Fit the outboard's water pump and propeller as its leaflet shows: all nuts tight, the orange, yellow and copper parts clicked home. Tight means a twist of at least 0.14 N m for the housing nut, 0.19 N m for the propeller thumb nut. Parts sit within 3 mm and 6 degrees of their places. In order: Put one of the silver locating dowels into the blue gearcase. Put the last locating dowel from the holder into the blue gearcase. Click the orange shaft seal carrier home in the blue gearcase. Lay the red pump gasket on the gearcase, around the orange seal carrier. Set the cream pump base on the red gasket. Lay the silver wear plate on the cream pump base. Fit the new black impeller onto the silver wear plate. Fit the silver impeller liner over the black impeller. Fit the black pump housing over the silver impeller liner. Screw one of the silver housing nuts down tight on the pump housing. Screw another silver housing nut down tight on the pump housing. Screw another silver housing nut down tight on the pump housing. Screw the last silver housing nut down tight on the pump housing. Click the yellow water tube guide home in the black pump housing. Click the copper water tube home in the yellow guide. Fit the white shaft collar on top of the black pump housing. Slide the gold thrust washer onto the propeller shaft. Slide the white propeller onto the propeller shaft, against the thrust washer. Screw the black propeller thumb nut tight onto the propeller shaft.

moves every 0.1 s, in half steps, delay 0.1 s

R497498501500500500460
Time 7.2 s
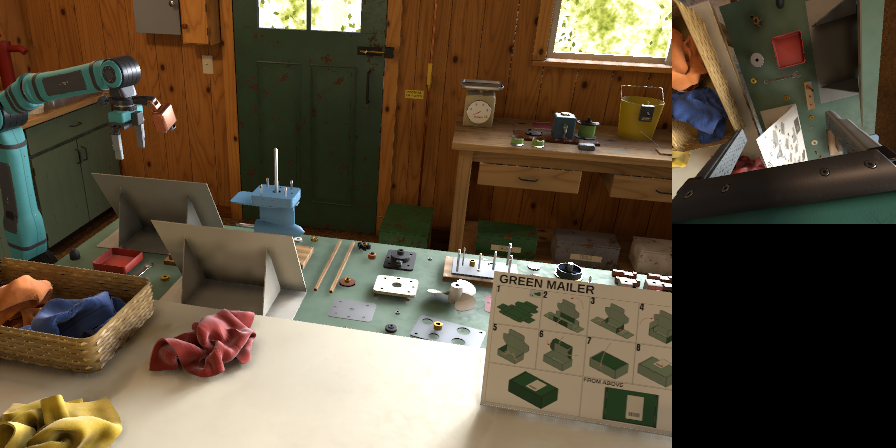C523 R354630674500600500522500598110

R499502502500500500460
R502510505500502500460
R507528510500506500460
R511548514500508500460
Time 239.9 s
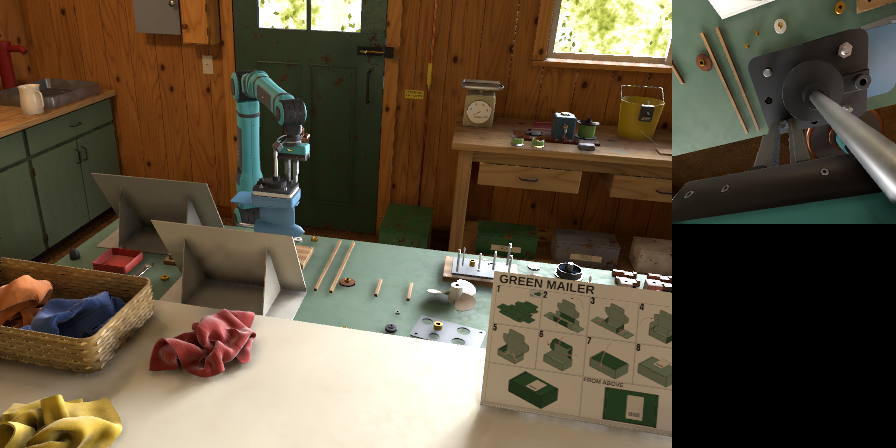C523 R470668721500600500408500540013

R501496498500626500500
R501496498498628499500
R501496498498626499500
R499496497498626499500
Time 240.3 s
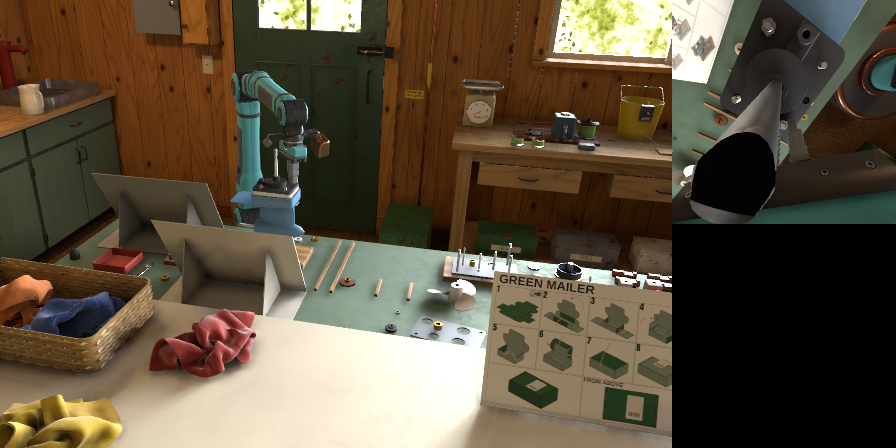C523 R470668720499600500467499594012

R498496499498624499500
R498498499498606499500
R497498501498580499500
R497498503498534499500
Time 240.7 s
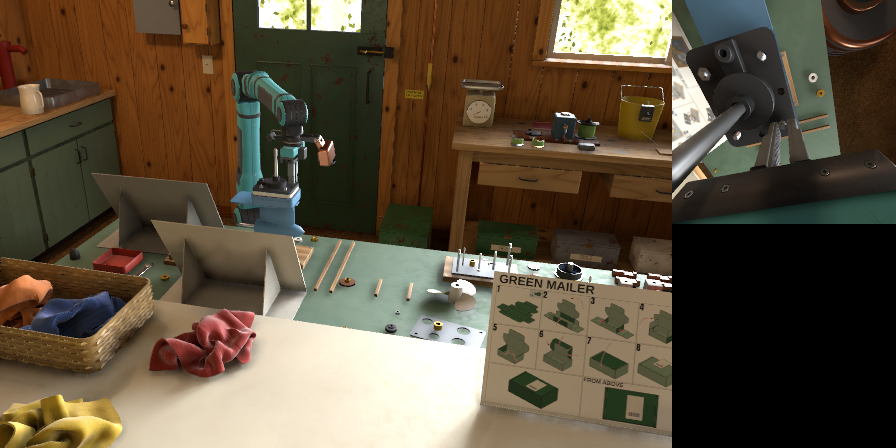C523 R470668719500600500540500592012

R498496504500488500510
R499496506500436500505
R499498506500398500500
R499498506500378500500
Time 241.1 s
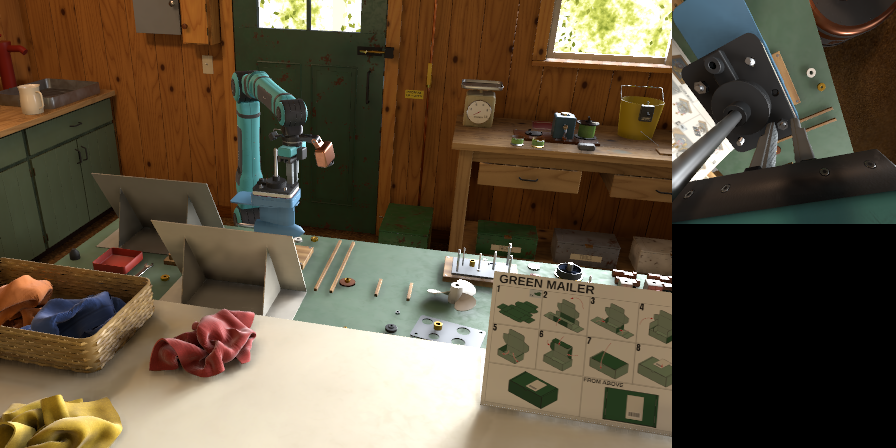C523 R470668719500600500527500596017

R497498507500374500500
R497498507500372500500
R495498506500372500500
R496498505499372502500
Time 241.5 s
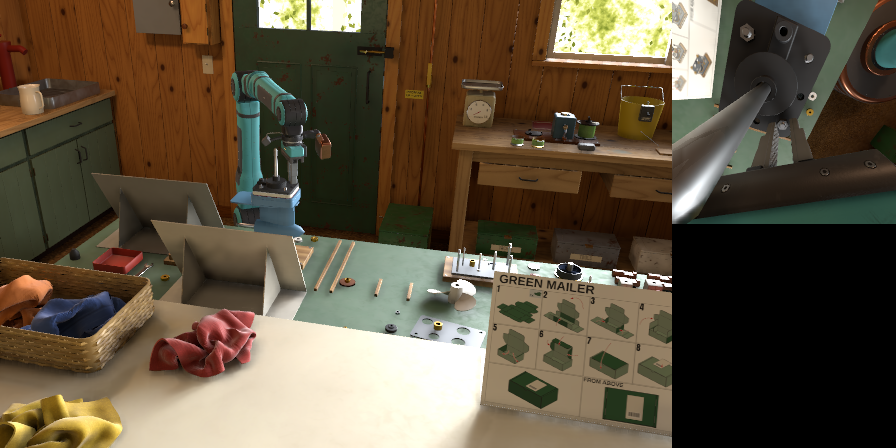C523 R470668720500600500447500585017

R496496505499376502500
R496496505500394500500
R496496505500420500500
R497498503500468500500
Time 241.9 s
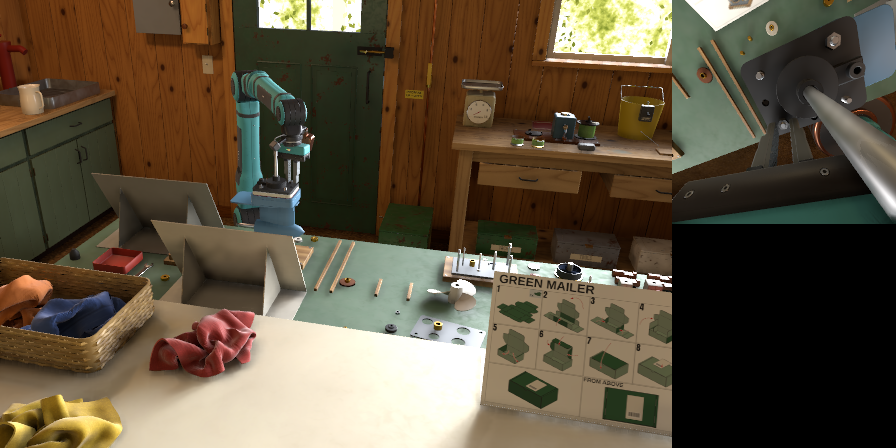C523 R470668721500600500403500525017

R499498502500514500490
R502498501500562500500
R502498501500596500500
R503498499500618500500
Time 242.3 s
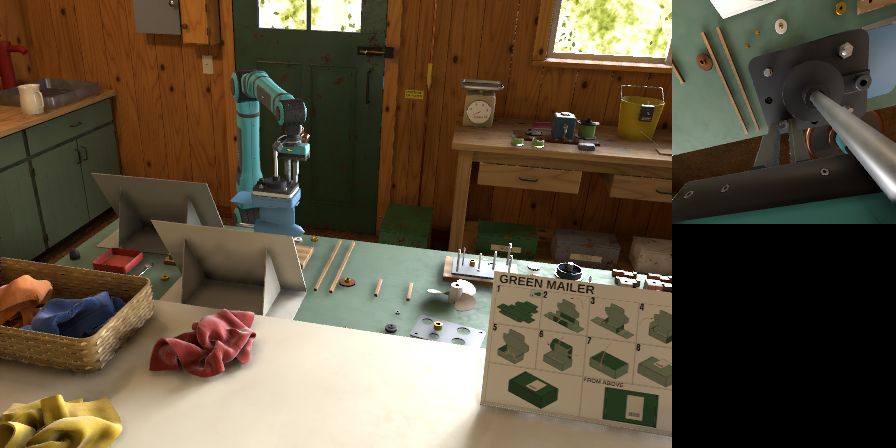C523 R470668721500600500408500539013

R501498498500626500500
R501498498500626500500
R501498498498626499500
R499498497498628499500
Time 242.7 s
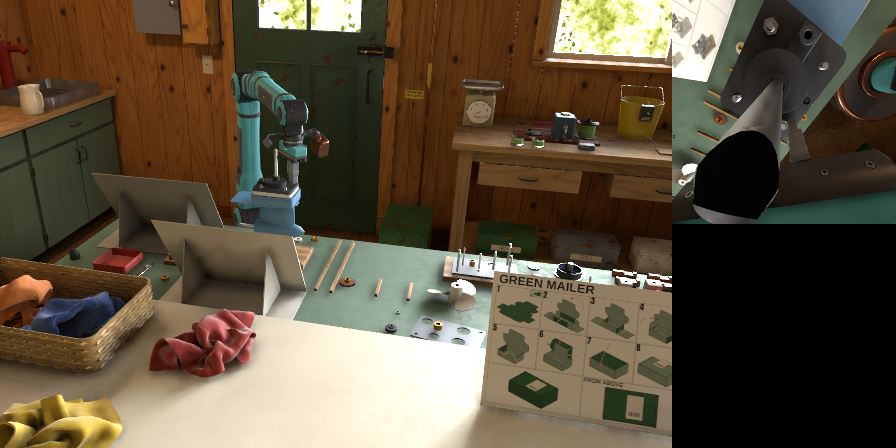C523 R470668720499600500465499594012

R498498499498626499500
R498498499498608499500
R497498501498582499500
R497498503498538499500
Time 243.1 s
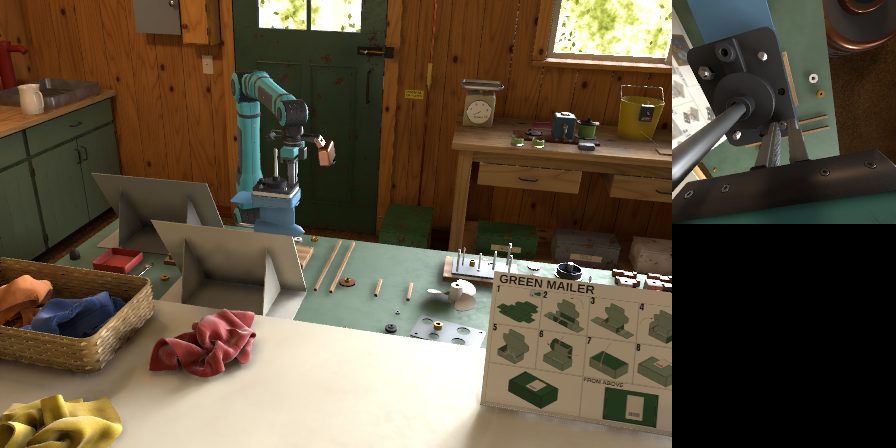C523 R470668719499600500539500592012

R498498504500492500510
R499498506500442500505
R499498506500402500500
R499496508500380500500
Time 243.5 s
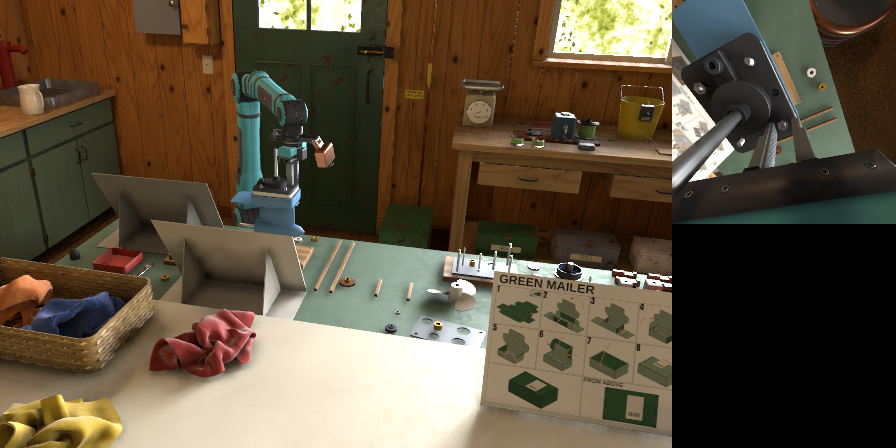C523 R470668719500600500529500596017

R498496505500372500500
R497498507500372500500
R497498507500372500500
R495498506500372500500
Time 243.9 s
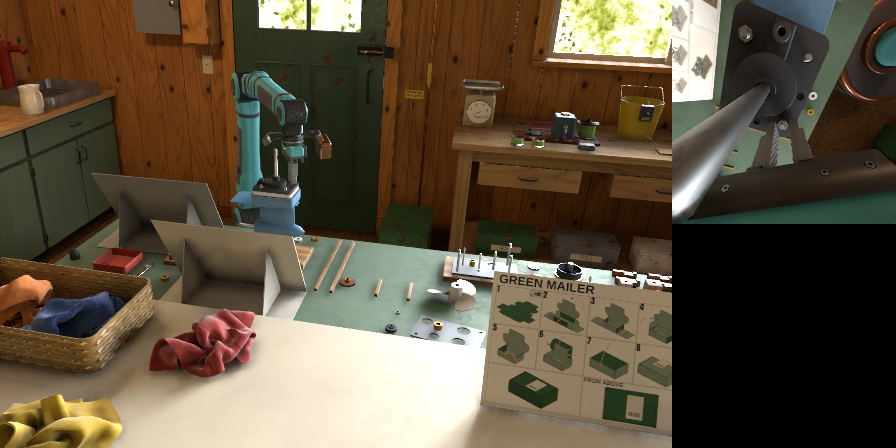C523 R470668720500600500449500586017

R496496505500374500500
R495496502500392500500
R497496503499418502500
R497498503499462502500
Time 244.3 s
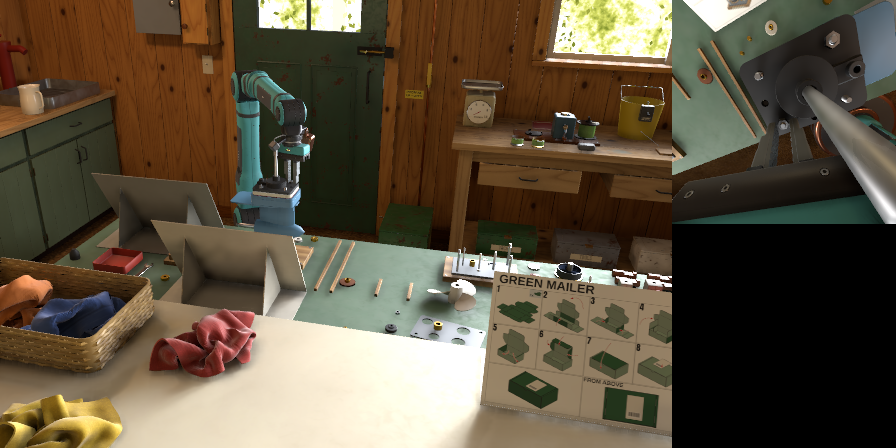C523 R470668721501600500404501527017

R498498504500508500490
R501498503500558500500
R502496501500594500500
R503496499500616500500
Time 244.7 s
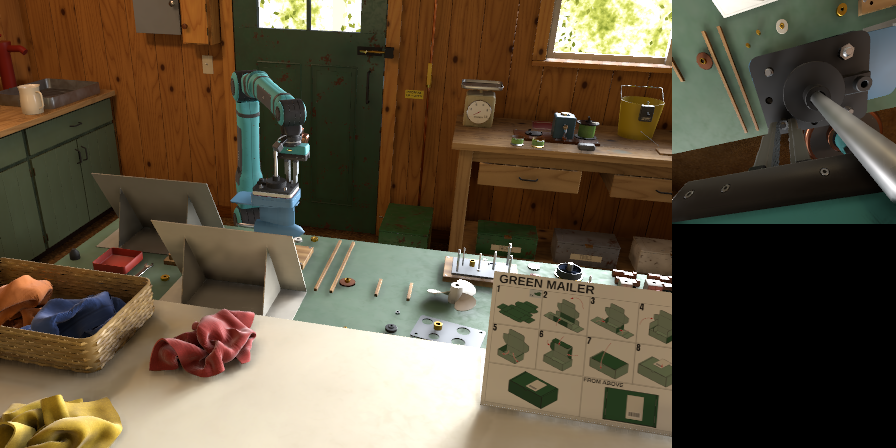C523 R470668721500600499407500537013

R503498499500624500500
R501498498501628498500
R501496498499628497500
R499496497498628499500
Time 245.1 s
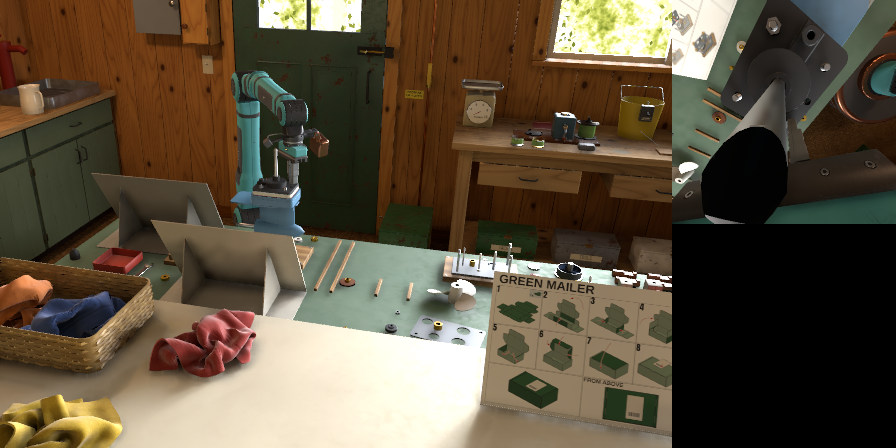C523 R470668720500600500463500593012

R498498499498626499500
R498498499500610500500
R497498501500586500500
R497498501500554500500
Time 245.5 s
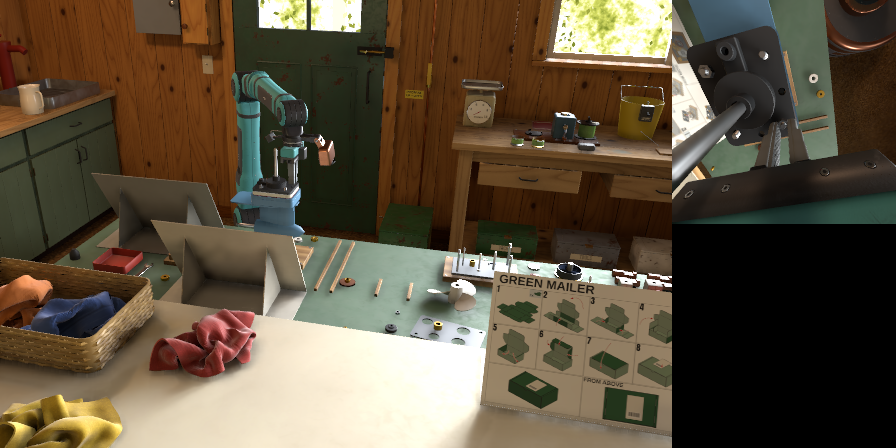C523 R470668719500600500538500592012

hold
R498496504500508500500
hold
hold
